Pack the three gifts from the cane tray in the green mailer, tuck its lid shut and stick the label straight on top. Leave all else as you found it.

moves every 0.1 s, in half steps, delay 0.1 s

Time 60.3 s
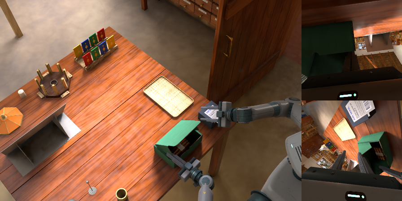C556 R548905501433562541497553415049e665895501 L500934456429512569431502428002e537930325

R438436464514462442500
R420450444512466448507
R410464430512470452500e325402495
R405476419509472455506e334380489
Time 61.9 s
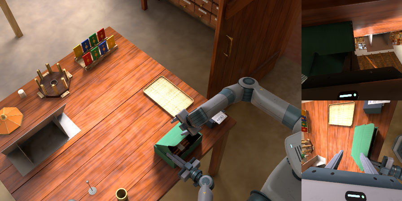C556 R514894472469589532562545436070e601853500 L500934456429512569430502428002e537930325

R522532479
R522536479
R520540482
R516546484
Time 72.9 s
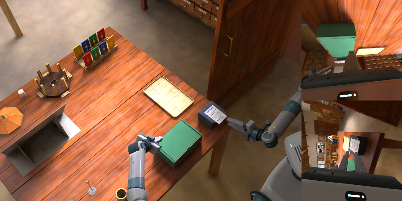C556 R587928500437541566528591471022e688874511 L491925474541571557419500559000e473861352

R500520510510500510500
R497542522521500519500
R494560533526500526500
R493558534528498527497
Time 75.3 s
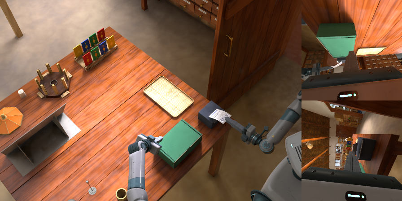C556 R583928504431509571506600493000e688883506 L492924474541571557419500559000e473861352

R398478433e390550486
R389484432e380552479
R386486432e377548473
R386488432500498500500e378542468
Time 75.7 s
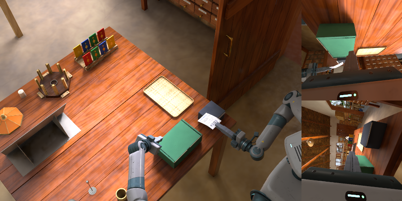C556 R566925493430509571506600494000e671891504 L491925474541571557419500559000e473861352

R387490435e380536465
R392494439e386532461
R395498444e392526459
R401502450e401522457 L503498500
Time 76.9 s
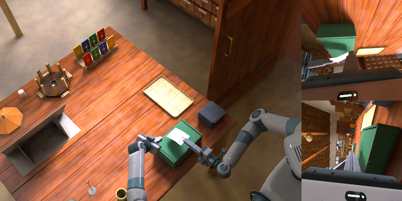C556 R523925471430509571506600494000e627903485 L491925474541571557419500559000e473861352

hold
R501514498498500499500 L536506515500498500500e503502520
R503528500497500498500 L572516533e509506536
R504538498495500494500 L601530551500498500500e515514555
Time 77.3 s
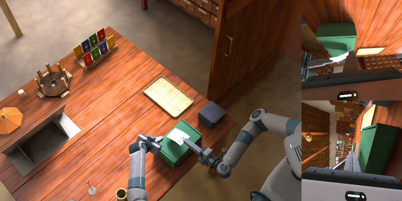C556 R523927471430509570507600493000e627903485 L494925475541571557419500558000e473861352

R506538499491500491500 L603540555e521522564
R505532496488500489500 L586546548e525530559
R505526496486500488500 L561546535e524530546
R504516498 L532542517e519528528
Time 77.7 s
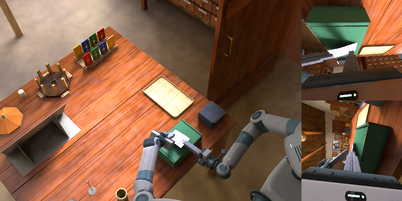C556 R524933471430517570512599488000e627905484 L510932484541571558418500558000e476863361

L515534506e513524516
L507522500e509516509
L503510500
hold
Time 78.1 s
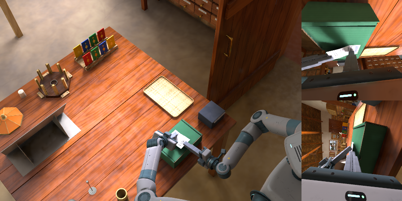C556 R524935471431521569515598485000e628905484 L512937485541571558418500558000e478867364

hold
hold
hold
R504498498500500500514
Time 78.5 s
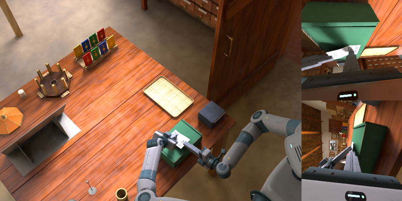C556 R524935471431521569515598485000e628904484 L512938485541570558418500558000e478867364

hold
hold
R502498501
R509496494
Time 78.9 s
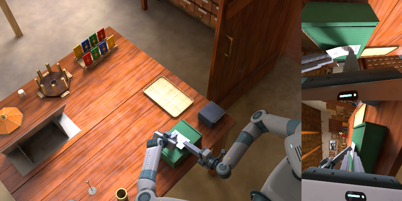C556 R524935470431521569515598485014e628905484 L512938485541570558418500558000e478867365

R522494479
R542490458 L504498498
R559484441e515520486 L505488496
R569476433498500499516e523530477 L514476488
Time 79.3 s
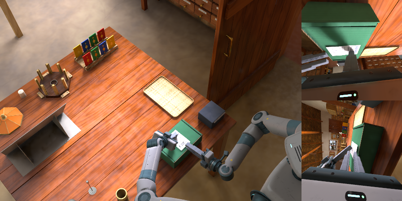C556 R528934466431521569515598485014e629906483 L512938485541571558418500558000e478867365

R571464430497500498500e536542466 L528464474
R566456434493500493536e547554455 L542470458
R556450444488500489500e546554445 L550486450
R541456463490502490500e536544452 L544506455
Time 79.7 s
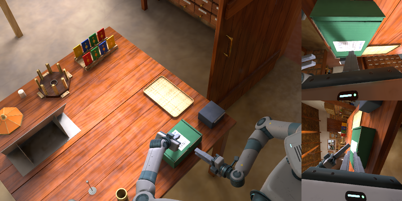C556 R539928455431525568518597482017e634912478 L517933481540571558418500558000e476864361

R523472482493502493500e519526469 L532518471
R509488494 L518526485
R503496500500500500500 L508528496
L504522498
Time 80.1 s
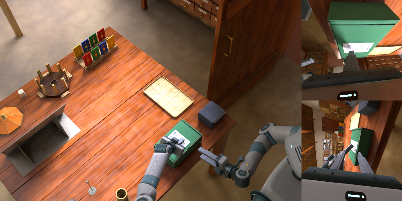C556 R543924451433532567522595478050e639918472 L521936476540571558418500558000e476864358

L504514498
L504506498
hold
hold
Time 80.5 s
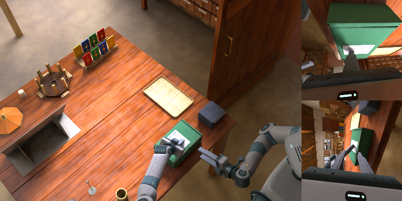C556 R543924451433531567522595478050e639918472 L521938476541570558418499558000e476866357

hold
hold
R519482533497500498525e540506506 L501474496
R536466567495500494540e576508514 L492442490498500499535
R553452596493500493535e591492537 L467414474
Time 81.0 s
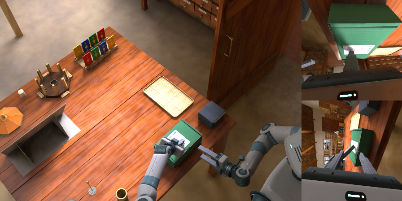C556 R544923454433532567523595477080e640919472 L521937476541571558418500558000e476866357

R555450595495500494500e577474557 L441410456500500500540
R541462568495500497500 L419416441500500500532
L411420435500500500540
L408424433500502500533e484458425
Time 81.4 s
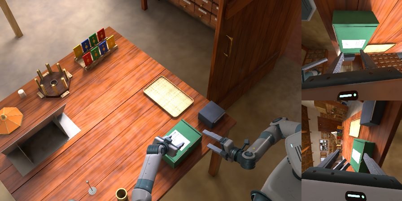C556 R552916468434538565527593473100e654916479 L511922468540571558418500557082e472857348

L413428436
L439448455
L473472476
hold
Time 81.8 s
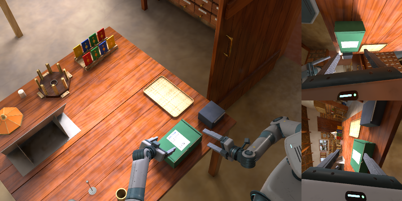C556 R552915469434538565526593473100e655915480 L497911458541570558418500558101e470851336

hold
L502498501
hold
R503498500
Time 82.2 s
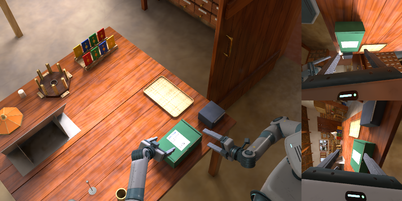C556 R552915469434538565526593473100e655915480 L497911458541571558419500558101e470850335

hold
hold
hold
hold
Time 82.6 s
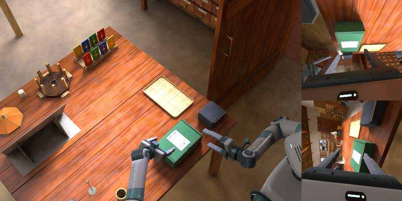C556 R552915469434538565526593473100e655915480 L497911458541571558418500558101e470850335

hold
hold
hold
hold
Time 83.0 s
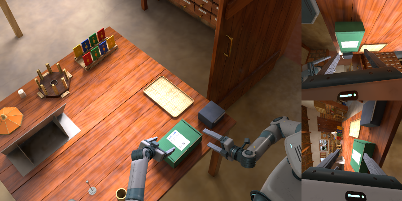C556 R552915469434538565526593473100e655915480 L497911458541571558418500558101e470850335

done
